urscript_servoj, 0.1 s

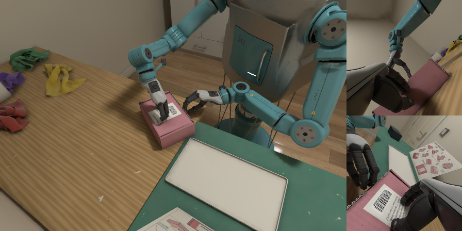R joints 62 10 -43 73 67 -82 -44, 546 -11 87, 1 1 -100, 9 100 1, 42, tips 15 18 124, 20 74 125, 4 75 125. L joints 31 28 -83 117 -60 -67 87, 431 3 51, 73 -22 -65, -62 18 -76, 17, tips 15 -31 125, 21 -63 125, 4 -62 125. Torso joints 273. Base. Camera 736 494 664, -28 -60 -75, -87 49 -6
servoj([1.0876, 0.1743, -0.7488, 1.2816, 1.1766, -1.4249, -0.7595]) # right
rq_move(144) # right
set_thumb([0.015, 0.018, 0.124]) # right
set_index([0.020, 0.074, 0.125]) # right
set_middle([0.004, 0.075, 0.125]) # right
servoj([0.5493, 0.4841, -1.4418, 2.0404, -1.0404, -1.1738, 1.5097]) # left
rq_move(210) # left
set_thumb([0.015, -0.031, 0.125]) # left
set_index([0.021, -0.063, 0.125]) # left
set_middle([0.004, -0.062, 0.125]) # left
set_torso([0.273])
set_base([0.000, 0.000, 0.0000])

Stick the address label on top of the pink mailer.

servoj([1.0376, 0.2039, -0.7599, 1.3809, 1.1621, -1.4380, -0.7064]) # right
rq_move(130) # right
set_thumb([0.015, 0.017, 0.124]) # right
set_index([0.021, 0.078, 0.125]) # right
set_middle([0.004, 0.078, 0.125]) # right
servoj([0.5525, 0.4828, -1.4373, 2.0322, -1.0278, -1.1700, 1.5117]) # left
rq_move(208) # left
set_middle([0.004, -0.064, 0.126]) # left
set_base([0.000, 0.000, 0.0002])
